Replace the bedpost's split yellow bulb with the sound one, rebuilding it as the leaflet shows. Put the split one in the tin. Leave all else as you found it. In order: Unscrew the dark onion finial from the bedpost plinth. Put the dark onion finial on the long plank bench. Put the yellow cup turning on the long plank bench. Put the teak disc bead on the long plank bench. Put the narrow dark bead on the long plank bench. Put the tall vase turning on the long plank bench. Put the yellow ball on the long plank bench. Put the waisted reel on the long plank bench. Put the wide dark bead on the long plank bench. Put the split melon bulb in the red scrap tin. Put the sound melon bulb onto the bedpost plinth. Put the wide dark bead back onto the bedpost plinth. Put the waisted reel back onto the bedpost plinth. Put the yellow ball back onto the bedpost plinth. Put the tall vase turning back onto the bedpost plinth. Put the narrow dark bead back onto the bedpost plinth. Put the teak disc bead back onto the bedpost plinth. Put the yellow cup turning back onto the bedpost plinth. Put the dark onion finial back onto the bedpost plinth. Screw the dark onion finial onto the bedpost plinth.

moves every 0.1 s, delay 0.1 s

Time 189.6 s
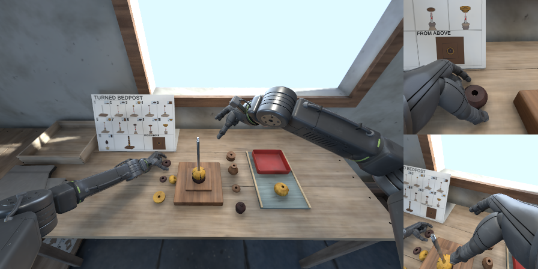C542 R518589351442582503505500600081t513491603i520585606m505588605r491534555l482532551e607570289 L458660375562576519526503404043t513499604i513423606m505464562r492466555l482468550e406592286 E500542

R504569494500496500500e505528485
R504570494500496500500e503526486
R502570494500496500500
R498570494500496500500
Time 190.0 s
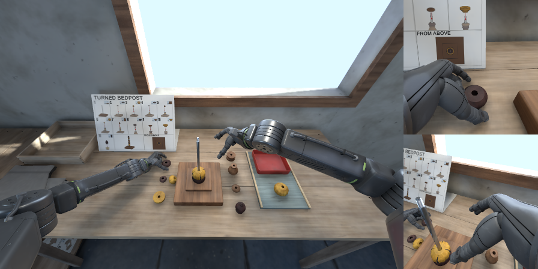C542 R519612349442582500501500600081t513491603i520585606m505588605r491534555l482532551e608579284 L458660375562576519526503404043t513499604i513423606m505464562r492466555l482468550e406593286 E500542

R485563495500496499500
R470554495
R463538495
R464523496
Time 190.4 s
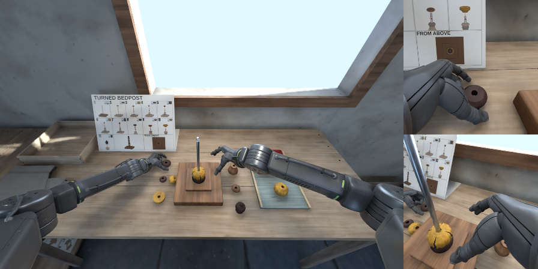C542 R513630348443582498497500600081t513491603i520585606m505588605r491534555l482532551e601590285 L458660375562576519526503404043t513499604i513423606m505464562r492466555l482468550e406593286 E500542

R475511497
hold
hold
R499499499
